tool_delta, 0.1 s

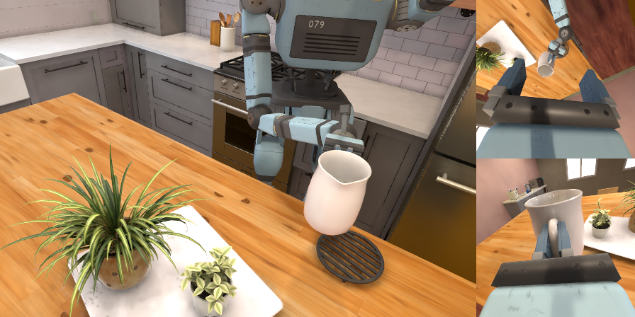R 276 404 607, -32 -10 -94, -95 0 32, 12. L 269 41 806, 0 100 0, 100 0 1, 94. Camera 684, 4 56 83, 100 -7 0

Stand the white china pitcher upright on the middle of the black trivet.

R468467479505505500488 L501500500
